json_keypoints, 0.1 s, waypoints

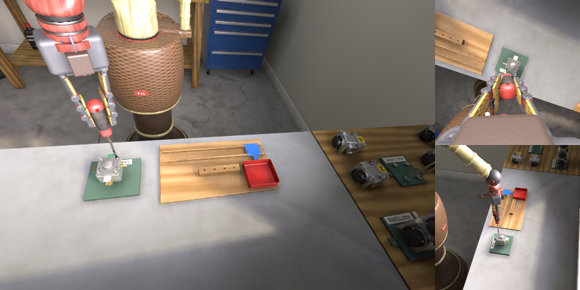R 589 -12 252, 3 -2 -100, 46 -89 3, 31. Camera 952 172 601, -61 17 -77, 12 98 13
{"arm": {"points": [584.6, -9.3, 371.7, 576.9, 10.7, 250.9, 600.3, -34.2, 252.6]}}

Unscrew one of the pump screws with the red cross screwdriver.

{"arm": {"points": [583.3, -11.9, 370.1, 567.1, -5.9, 249.5, 606.7, -18.6, 250.8]}}
